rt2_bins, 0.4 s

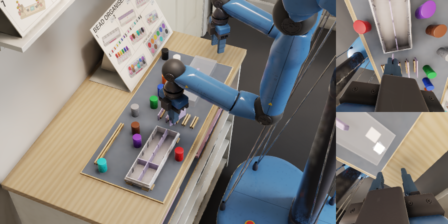R 404 -216 81, 0 0 -100, 70 -71 0, 46. L 408 237 94, 0 -1 -100, 93 -38 0, 2. Base. Camera -40 1305 1344, 28 -63 -72, -92 -40 -1

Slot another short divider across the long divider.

0 128 128 128 128 128 128 130 139 169 128 129 127 29 255 128 128 128
